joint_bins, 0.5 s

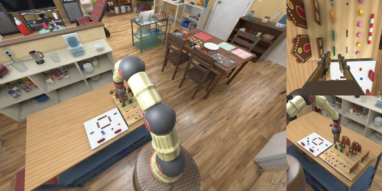R joints 6 32 28 80 1 39 87, 664 -60 983, 0 1 -100, -100 7 0, 26. Torso joints 361. Base. Camera 43 146 1846, 50 -36 -78, -58 -81 0

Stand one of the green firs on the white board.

127 132 129 125 128 125 129 50 128 128 128 128
